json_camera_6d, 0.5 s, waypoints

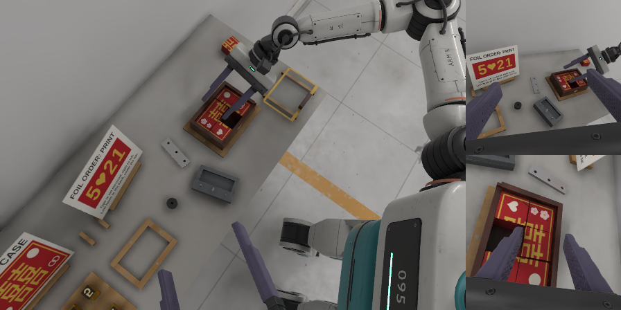R -44 -134 880, -63 57 53, -74 -64 -20, 62. L -46 152 490, -33 -66 67, 82 -56 -15, 128. Camera 859, 9 -30 -95
{"right": {"position": [-0.044, -0.134, 0.880], "rotation": [-0.228, 0.518, -0.824, -0.742, -0.641, -0.198], "gripper": 0.062}, "left": {"position": [-0.046, 0.152, 0.490], "rotation": [-0.474, -0.495, -0.728, 0.815, -0.559, -0.150], "gripper": 0.128}}

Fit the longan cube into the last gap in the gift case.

{"right": {"position": [-0.035, -0.163, 0.855], "rotation": [-0.162, 0.631, -0.759, -0.841, -0.490, -0.228], "gripper": 0.062}, "left": {"position": [-0.046, 0.152, 0.490], "rotation": [-0.474, -0.495, -0.728, 0.815, -0.559, -0.150], "gripper": 0.128}}
